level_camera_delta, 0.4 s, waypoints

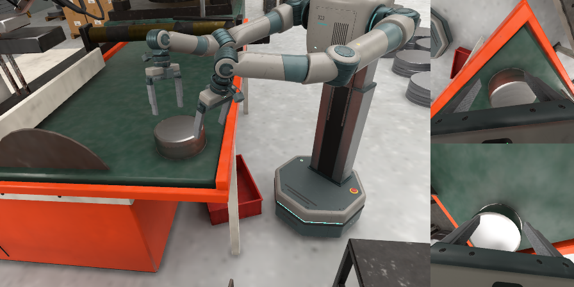R -233 537 981, -1 97 -22, 67 17 72, 115. L -62 539 821, -27 95 16, -68 -7 -73, 115. Camera 1612, -5 60 80, 100 8 0

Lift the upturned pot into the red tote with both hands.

R486507506499511500500 L470508490497512518500
